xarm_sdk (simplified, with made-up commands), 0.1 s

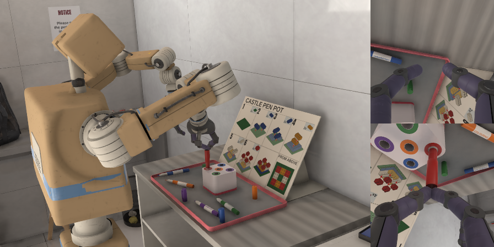R 437 27 963, 37 44 -82, -77 64 0, 0, tips 0 -7 146, 0 4 145. L 480 270 957, 22 0 -98, 92 32 20, 25, tips 0 21 146, 0 -20 146. Base. Camera -198 -1173 1439, 41 87 -27, 89 -44 -7
right.set_servo_cartesian([436.7, 26.8, 962.9, -179.7, 35.3, -129.4])
right.set_gripper_position(0)
right.move_thumb(0.0, -7.5, 146.0)
right.move_index(0.0, 4.0, 144.9)
left.set_servo_cartesian([479.6, 270.4, 956.6, 168.1, 4.0, 108.4])
left.set_gripper_position(169)
left.move_thumb(0.0, 21.3, 146.0)
left.move_index(0.0, -20.4, 146.5)
base.move(0.0, 0.0, 0.0)

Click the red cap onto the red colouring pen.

right.set_servo_cartesian([435.7, 25.4, 945.2, -179.8, 34.4, -129.5])
right.move_thumb(0.0, 1.5, 142.5)
right.move_index(0.0, -6.6, 141.3)
left.set_servo_cartesian([480.1, 270.4, 956.4, 168.2, 4.0, 108.4])
left.move_thumb(0.0, 21.4, 146.0)
left.move_index(0.0, -20.0, 146.5)
base.move(0.0, 0.1, 0.0)
